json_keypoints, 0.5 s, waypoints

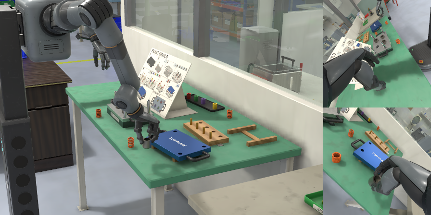R 332 -411 94, -2 0 -100, 98 19 -2, 25, tips 16 25 123, 25 66 124, 6 67 124, -14 42 56. L 416 421 192, 0 0 -100, -27 96 0, 61, tips 17 -8 124, 27 -85 125, 6 -86 125, -13 -40 67. Base. Camera -330 -2001 828, 39 86 -33, 91 -42 -1
{"right": {"points": [333.4, -410.7, 214.3, 309.3, -414.9, 94.7, 353.7, -406.5, 94.0], "thumb": [16.3, 25.2, 123.2], "index": [25.3, 66.4, 124.2], "middle": [5.6, 67.4, 124.3], "ring": [-13.5, 42.4, 56.4]}, "left": {"points": [417.0, 421.1, 312.3, 405.7, 459.7, 192.2, 427.2, 381.8, 192.3], "thumb": [16.9, -8.1, 123.5], "index": [27.1, -85.3, 125.1], "middle": [5.6, -85.7, 125.1], "ring": [-13.1, -40.3, 66.7]}, "base": [0.0, 0.0, 0.000]}

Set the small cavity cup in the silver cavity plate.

{"right": {"points": [354.7, -332.2, 221.5, 342.4, -343.7, 101.7, 364.1, -322.1, 101.3], "thumb": [19.6, 49.9, 115.8], "index": [24.3, 53.7, 120.3], "middle": [5.6, 54.9, 119.8], "ring": [-13.4, 42.4, 56.3]}, "left": {"points": [417.0, 421.3, 312.0, 405.7, 459.9, 192.0, 427.1, 382.0, 192.1], "thumb": [17.0, -8.2, 123.6], "index": [27.1, -85.4, 125.1], "ring": [-13.2, -40.4, 66.2]}}
